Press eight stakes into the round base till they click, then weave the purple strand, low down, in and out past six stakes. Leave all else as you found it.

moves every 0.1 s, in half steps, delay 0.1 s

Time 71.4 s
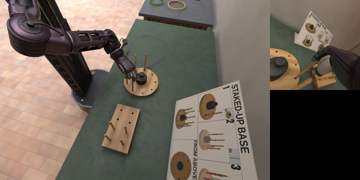C559 R498622341519596480564473428020t513524605i520555605m506556605r492534555l482533550e427556328

R499476502
R500458504e498470490
R500444504e513440490
R495436491498502499500e506428487
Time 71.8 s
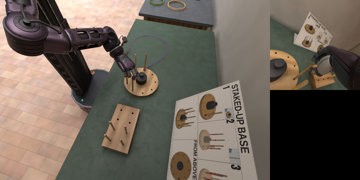C559 R498616341519596481564473428020t513524605i520556605m506556605r492534555l482533550e428550326

R485436469e475440482
R474450445498504499500
R463474420498506499500
R460494408498506499500
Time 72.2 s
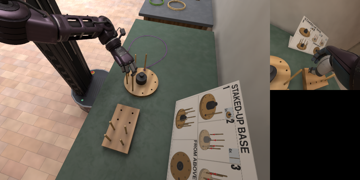C559 R495605333519596479562472427020t513524605i520556605m506556605r492534555l482533550e419541322

R459502405496506498500
R459504405496508498500
R460504408496508498500
R459502405496506498500
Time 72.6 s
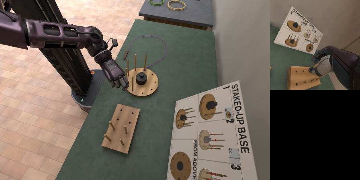C559 R486606313519595477558470424020t513524605i520556605m506556605r492534555l482533550e406540320

R459502405496506498500
R459502410496506498500
R464502418496506498500
R471500432498506499500
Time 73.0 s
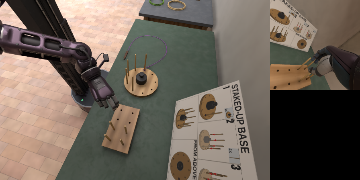C559 R479606296519595474555468423020t513524605i520556605m506556605r492534555l482533550e399538320

R481500454
R489500475498502499500
hold
hold
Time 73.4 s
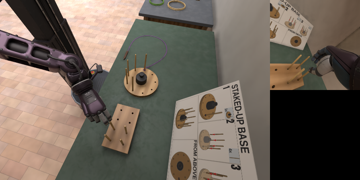C559 R475607285519594473553467422020t513524605i520556605m506556605r492534555l482533550e396538320

R501498503
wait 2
R502508505
R506520507
R509534509
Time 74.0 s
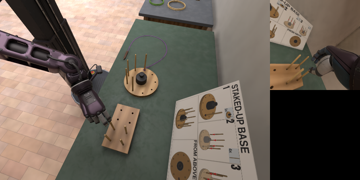C559 R475608285519594472552467422020t513524605i520556605m506556605r492534555l482533550e397538320

R509542509
R508544508
R502540505
R500534504
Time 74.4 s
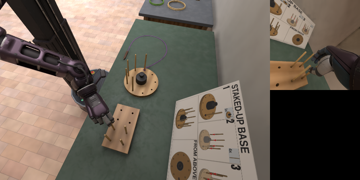C559 R476615286519594472552467422020t513524605i520556605m506556605r492534555l482533550e402540320

R499526502
R499514502
hold
hold
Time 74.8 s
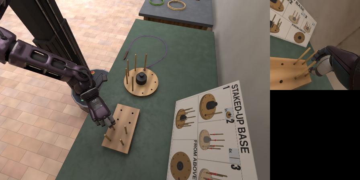C559 R476621286519594472553467422020t513524605i520556605m506556605r492534555l482533550e405542321

Rt500506500i500496500m500495500
hold
R501498503t500506500i500496500m500495500
Rt500506500i500496500m500494500
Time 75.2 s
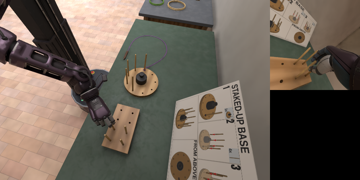C559 R476621287519594472553467422010t513529605i520552605m506551605r492534555l482533550e405542321

Rt500505500i500496500m500495500
Rt500505500i500496500m500494500
Rt500505499i500495500m500494499
Rt500504499i500499500m500499499
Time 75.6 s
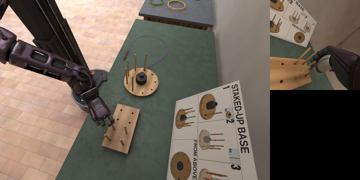C559 R476621287519594472553467422002t513533605i520549606m506545606r492534555l482533550e405542320

R501496503t500506498i499498499m499499499r500500499l501500499
R499486502r500500498l501500498
R499470502t500506498i499496499m500497499
R500444504r500500498l500500498
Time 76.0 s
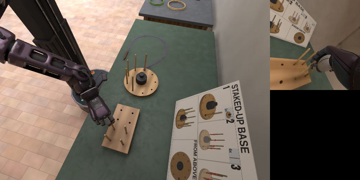C559 R476618287519594472553467422000t512535605i520549606m505545605r492534553l483533548e404541320

R505426513
R524430539502492501500r499500498l500501499
R543448570501486503500
R557468589501482503500
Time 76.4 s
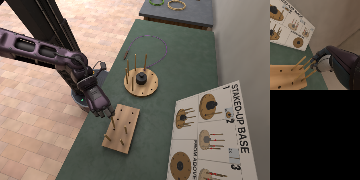C559 R479606292519595474555467423000t512535604i520549606m506544605r492534552l482533547e399538320

R561476595501482503500
R558480596501482503500e544502500
R558480596502482501500e552500501
R560480597502482501500e557498504
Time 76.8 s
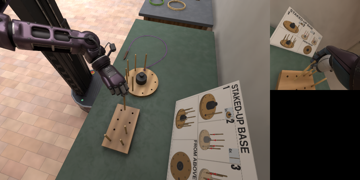C559 R493601313521595477566469432000t512535604i520549606m506544605r491534551l482534547e408539320

R558480596501482503500e560500507
R558478596501482503500e563500511
R558480596504482502500e566498514
R558480596504482502500
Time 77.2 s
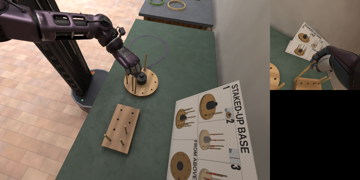C559 R504597332522596481574471440000t512535604i520549606m506544605r491534551l482534547e421539323

R558480596501480503500
R558482596501480503500
R558490596502482501500
R554514590502484501500e573506537
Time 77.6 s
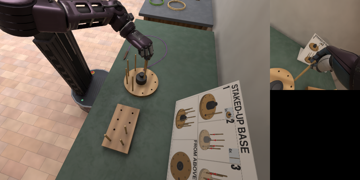C559 R515594349523596485581472449000t512535604i520549606m506544605r491534551l482534547e432539326

R551542582502484501500e571518543
R545560571502486501500e564528544
R537568558502488501500
R525562542
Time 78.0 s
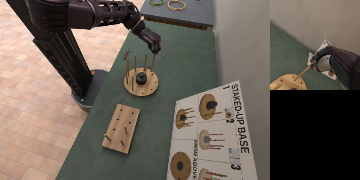C559 R526604366523597488587474458000t512535604i520549606m506544605r491534551l482534547e449544337

R516550529500494500500
R506538516
R501530507
R499518502
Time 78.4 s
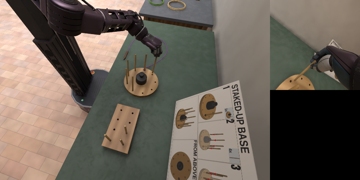C559 R528613370523597489588474460000t512535604i520549606m506544605r491534551l482534547e453549341

hold
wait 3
R498500504
R499504506
R500506509
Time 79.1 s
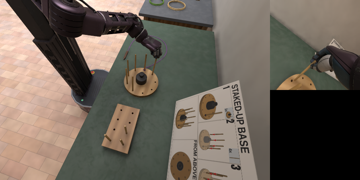C559 R528614370523597489588474460000t512535604i520549606m506544605r491534551l482534547e453550341

R501508512
R501508512
R499508506
R499510502
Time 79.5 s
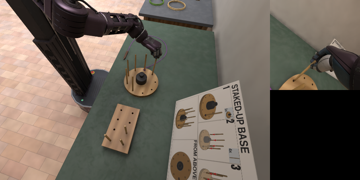C559 R529616371523597489588474460000t512535604i520549606m506544605r491534551l482534547e454551342

R497512501
R497510501501500498500
R496508498503500497500
R495508496503500497500e495500496
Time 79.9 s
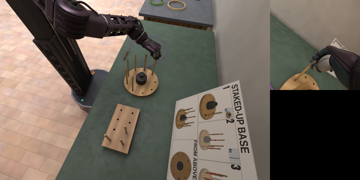C559 R529619371524597489588474460000t512535604i520549606m506544605r491534551l482534547e453553342

R494510495503500497500
R495510498503500497500
R496510500
R498510504
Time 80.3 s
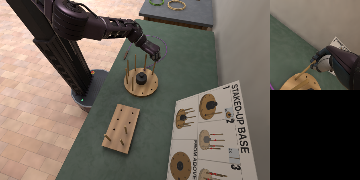C559 R528621370526596492587473459000t512535604i520549606m506544605r491534551l482534547e452553342

R498512504
R499510502
R499496502
hold
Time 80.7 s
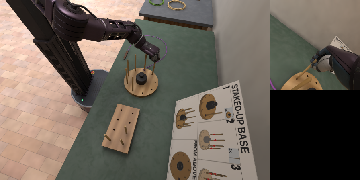C559 R528622370526596492587473459000t512536604i521549606m505542604r491534551l482534547e452554342

hold
R501496503
hold
hold
Rt501502499i499498499
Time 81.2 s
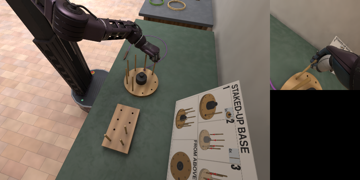C559 R528622370525596492587474459000t512535604i520549606m505542604r491534551l482534547e452554342

Rt500501500i500501500
Rt500498500i500503500m500503500
Rt500496500i500504500m500505500
Rt500489500i500509500m500513501r500500501l500500501
Rt500489500m500514501r500500502
Rt501492500i500503499m500514501r500499502
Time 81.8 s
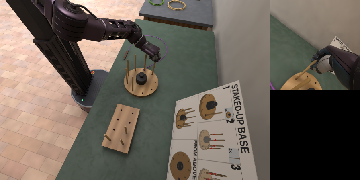C559 R528621370526596492587473459011t512529604i521555606m505550604r491534552l482534547e452554342

Ri499499499m500505500r500500502l500500501
Rm500500501r500500502l500500501
Ri500499500m500497500l500500501
R499492502l500500501
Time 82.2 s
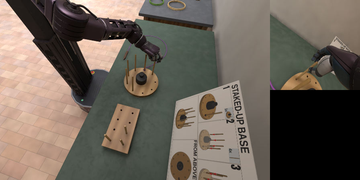C559 R528622370526596492587473459021t513523604i520556605m505557605r491534554l482534548e452554342

R499482502r500500501
R498460504m500499500
R497436503l501500501
R490424487500502500500
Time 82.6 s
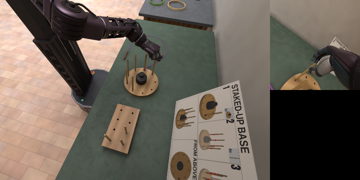C559 R528618370526596492587473459020t513523604i520556605m505556605r491534555l481534549e452552341

R479434460498506499500e469458466
R468456433498512499500l500499500
R460478414498514499500
R456496406498516499500
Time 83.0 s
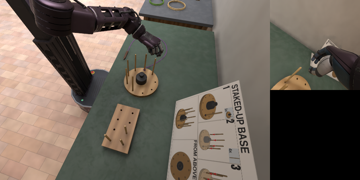C559 R524605361526596490585473455020t513523604i520556605m505555605r491534556l482533550e443544332

R456502402496516498500
R456502402496516498500e438488468
R455502403496516498500
R455502403498516499500
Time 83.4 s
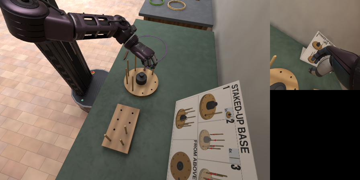C559 R515605340526596486579471446020t513523604i520556605m505555605r491534556l482533550e430543326

R456502402498516499500
R455502403496516498500
R455502403496516498500
R456500402496516498500
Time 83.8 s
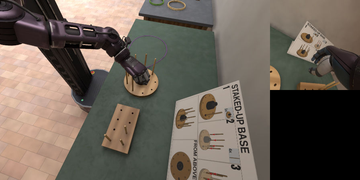C559 R506606320524595481572469438020t513523604i520556605m505555605r491534556l482533550e419542322

R456502402498516499500e462488492
R455502403497516501500
R455500403496516498500
R457502409496516498500
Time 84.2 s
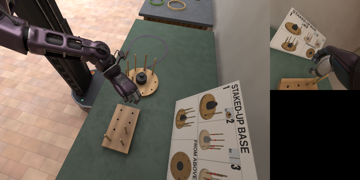C559 R499606302523595478566468432020t513523604i520556605m505555605r491534556l482533550e413540321

R463500416496514498500
R469500432498512499500
R479500453498508499500
R489498475
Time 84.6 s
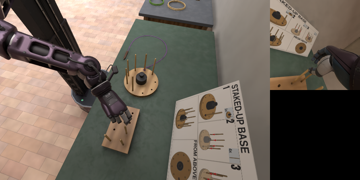C559 R491607284521594474559467426020t513523604i520556605m505555605r491534556l482533550e409540321

R495498491
hold
hold
hold
hold
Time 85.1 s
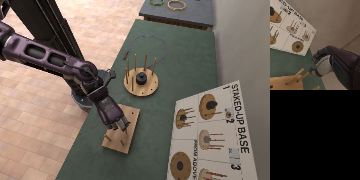C559 R489607280521594473558466426020t513523604i520556605m505555605r491534556l482533550e408540320

hold
R502508505
R505520509
R509532510
R510540511
R507544510
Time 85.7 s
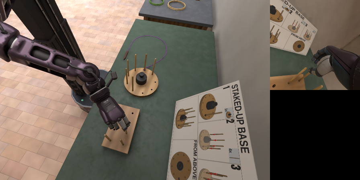C559 R490611282521594473558466426020t513523604i520556605m505555605r491534556l482533550e412542321

R502542505
R499534502
R499524502
R500512504
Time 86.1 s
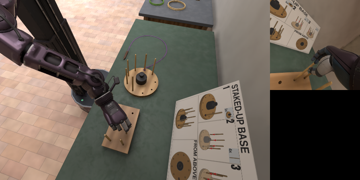C559 R491620282521594473558466426020t513523604i520556605m505555605r491534556l482533550e415546322

R499504502
hold
Rt500504500i500496500m500496500
hold
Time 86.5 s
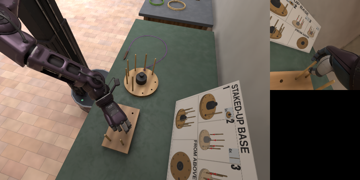C559 R491621282521594473558466426018t513524604i520555605m505554605r491534556l482533550e416546322

Rt500504500i500495500m500496500
Rt500504500i500495500m500496500
Ri500495500m500496500
Rt500504500i500495500m500496500
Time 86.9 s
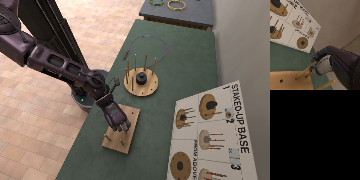C559 R491621282521594473558466426008t513529604i520549605m505549605r491534556l482533550e416546322

Rt500504500i500495500m500495500
Rt500504500i500495500m500496500
Rt500499500i499495500m500495500
Rt500503499i499498499m500499499r500500499
